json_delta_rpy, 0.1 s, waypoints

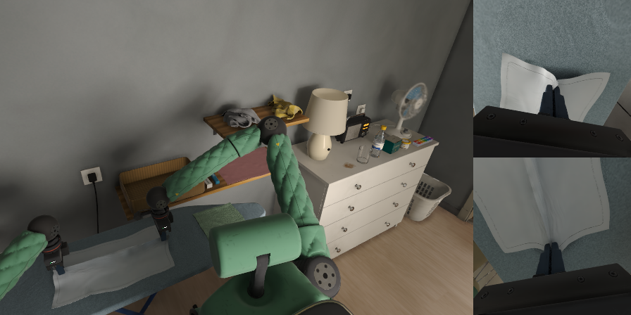R 584 90 25, 0 0 -100, 100 -5 0, 2. L 603 462 26, 0 0 -100, 100 -5 0, 2. Base. Camera -310 310 975, 72 -45 -53, -50 -86 4

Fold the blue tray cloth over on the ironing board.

{"right": {"position": {"x": 0.8, "y": -0.7, "z": 13.3}, "rotation": {"roll": 0.2, "pitch": 0.1, "yaw": 0.4}, "grip": 0.00}, "left": {"position": {"x": 0.0, "y": 0.6, "z": 13.1}, "rotation": {"roll": -0.1, "pitch": 0.0, "yaw": 0.4}, "grip": 0.00}, "base": {"forward": 0.0, "left": -0.2, "turn_left": 0.0}}
